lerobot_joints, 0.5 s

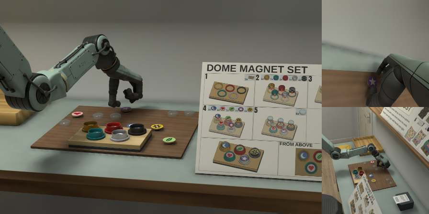R joints 10 30 75 -13 -71 22, 763 -140 33, -1 1 -100, 86 -51 -1, 26, tips 22 25 129, 22 87 131, 8 53 89, -13 49 79. Torso joints 632. Base. Camera -882 -771 622, 90 28 -32, 28 -96 -3
{"j1.pos": 9.6, "j2.pos": 30.2, "j3.pos": 74.6, "j4.pos": -13.1, "j5.pos": -70.8, "j6.pos": 21.9, "grip.pos": 22, "thumb_x.pos": 22.1, "thumb_y.pos": 25.1, "thumb_z.pos": 128.9, "index_x.pos": 22.1, "index_y.pos": 87.1, "index_z.pos": 130.8, "middle_x.pos": 8.0, "middle_y.pos": 52.6, "middle_z.pos": 89.3, "ring_x.pos": -13.2, "ring_y.pos": 48.6, "ring_z.pos": 79.4, "t1.pos": 631.7, "forward.pos": 0.0, "left.pos": 0.0, "turn_left.pos": 0.0}

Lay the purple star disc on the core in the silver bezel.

{"j1.pos": 9.4, "j2.pos": 30.3, "j3.pos": 72.7, "j4.pos": -13.6, "j5.pos": -68.9, "j6.pos": 23.1, "grip.pos": 22, "thumb_x.pos": 22.3, "thumb_y.pos": 24.7, "thumb_z.pos": 129.8, "index_x.pos": 21.9, "index_y.pos": 87.1, "index_z.pos": 130.8, "middle_x.pos": 8.0, "middle_y.pos": 52.7, "middle_z.pos": 88.8, "ring_x.pos": -13.2, "ring_y.pos": 48.5, "ring_z.pos": 79.5, "t1.pos": 631.7, "forward.pos": 0.0, "left.pos": 0.0, "turn_left.pos": 0.0}
